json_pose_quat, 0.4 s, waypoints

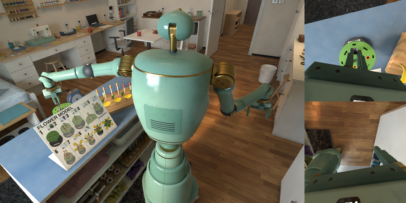R 350 -558 43, 0 -1 -100, 0 -100 1, 110. L 19 817 173, 11 14 -98, 75 -66 -1, 11. Base. Camera -783 -187 876, 78 27 -57, 29 -95 -5
{"right": {"position": [0.350, -0.558, 0.043], "rotation": [0.005, 1.000, -0.002, 0.001], "gripper": 0.110}, "left": {"position": [0.019, 0.817, 0.173], "rotation": [0.040, -0.907, -0.411, -0.079], "gripper": 0.011}, "base": [0.000, 0.000, 0.000]}

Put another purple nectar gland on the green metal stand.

{"left": {"position": [0.019, 0.816, 0.172], "gripper": 0.000}}
